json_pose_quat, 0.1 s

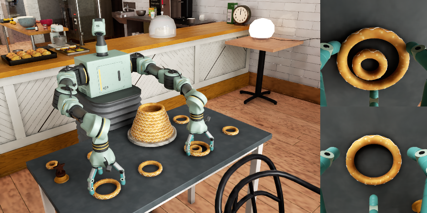R 655 -366 43, 0 0 -100, -68 -73 0, 123, tips 0 -70 147, 60 34 147, -61 35 146. L 682 112 20, 2 2 -100, 80 60 3, 117, tips 0 66 147, 58 -33 147, -57 -32 147. Base. Camera 1534 -763 759, -73 56 -40, 62 78 -3
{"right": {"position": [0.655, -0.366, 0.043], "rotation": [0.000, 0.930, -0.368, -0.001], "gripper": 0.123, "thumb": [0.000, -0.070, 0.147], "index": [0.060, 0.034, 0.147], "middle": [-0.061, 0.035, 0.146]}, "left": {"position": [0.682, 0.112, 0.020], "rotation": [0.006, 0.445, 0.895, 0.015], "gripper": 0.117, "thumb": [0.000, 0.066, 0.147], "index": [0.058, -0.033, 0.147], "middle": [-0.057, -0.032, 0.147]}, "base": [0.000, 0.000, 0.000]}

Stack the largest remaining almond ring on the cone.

{"right": {"position": [0.654, -0.366, 0.044], "rotation": [0.001, 0.930, -0.368, -0.001], "gripper": 0.124, "index": [0.060, 0.035, 0.147], "middle": [-0.061, 0.036, 0.147]}, "left": {"position": [0.672, 0.110, 0.055], "rotation": [0.007, 0.445, 0.895, 0.015], "gripper": 0.102, "thumb": [0.000, 0.054, 0.148], "index": [0.039, -0.023, 0.148], "middle": [-0.038, -0.022, 0.147]}}
